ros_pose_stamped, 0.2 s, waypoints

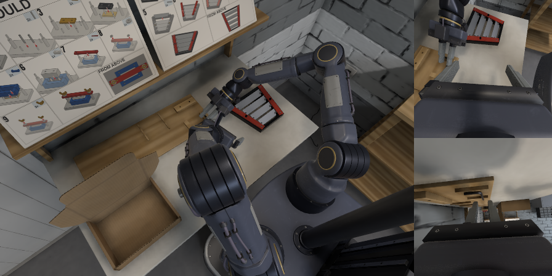R 546 -106 868, 12 82 -56, -99 15 1, 22. L 400 -74 977, 9 -70 -71, -99 -12 0, 110. Base. Camera 146 322 1755, 32 -36 -88, -70 -71 4
right_pose: {position: {x: 0.5459, y: -0.1058, z: 0.8678}, orientation: {x: -0.572, y: 0.672, z: 0.310, w: 0.355}}
right_gripper: {position: 0.0218}
left_pose: {position: {x: 0.3996, y: -0.0738, z: 0.9773}, orientation: {x: 0.693, y: -0.612, z: 0.286, w: 0.254}}
left_gripper: {position: 0.1100}
base: {forward: 0.0000, left: 0.0000, turn_left: 0.000}

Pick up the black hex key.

right_pose: {position: {x: 0.5467, y: -0.1031, z: 0.8675}, orientation: {x: -0.573, y: 0.666, z: 0.313, w: 0.360}}
left_pose: {position: {x: 0.3993, y: -0.0742, z: 0.9775}, orientation: {x: 0.692, y: -0.612, z: 0.286, w: 0.254}}
base: {forward: 0.0000, left: -0.0001, turn_left: 0.000}
